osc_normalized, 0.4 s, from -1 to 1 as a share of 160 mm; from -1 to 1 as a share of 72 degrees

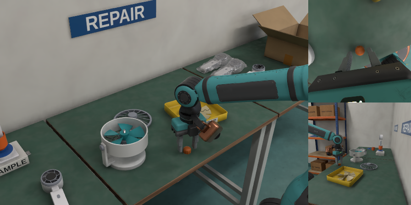R 376 136 826, -1 0 -100, -24 -97 0, 46. Camera -307 732 1559, 71 -47 -52, -56 -83 0

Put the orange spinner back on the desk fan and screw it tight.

[0.001, -0.003, -0.032, 0.000, 0.000, 0.000, 0.17]
